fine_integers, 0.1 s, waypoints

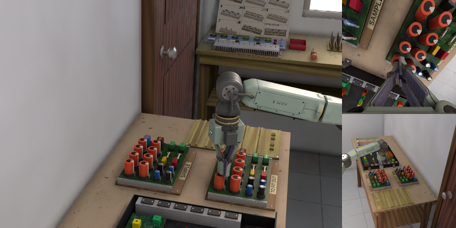R 887 -36 85, -1 0 -100, -98 21 1, 0. Base. Camera 1544 940 809, -40 -81 -43, -90 44 3
88749,-3588,8484,19700,-24376,-14,0,0,0,0

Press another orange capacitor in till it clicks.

89264,-4004,7368,19890,-24271,4,0,17,4,4
